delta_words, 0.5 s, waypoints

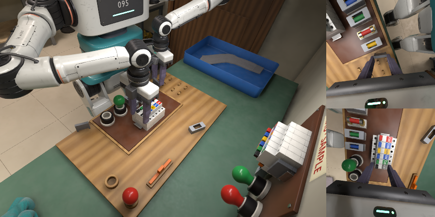R -46 529 443, 0 100 0, 77 0 -63, 53. L 19 562 702, 0 100 0, -59 0 81, 47. Base. Camera 613, 6 74 67, 100 -8 0

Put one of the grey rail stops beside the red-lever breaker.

R up 47 near 22 ccw 2 open 3 L right 3 up 56 near 33 ccw 3 close 10 B500500500
